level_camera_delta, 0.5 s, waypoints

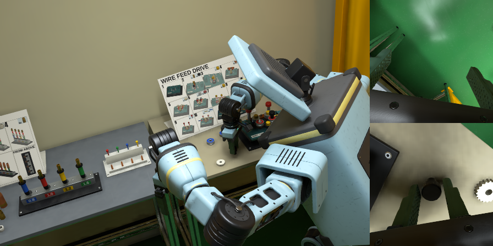R 58 1090 1426, 1 100 -1, -44 0 -90, 33. L -152 870 925, 0 100 0, -53 0 -85, 110. Base. Camera 1118, -8 54 83, 99 14 0

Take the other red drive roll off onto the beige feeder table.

R502479502501500500501 L500500500 B500500500
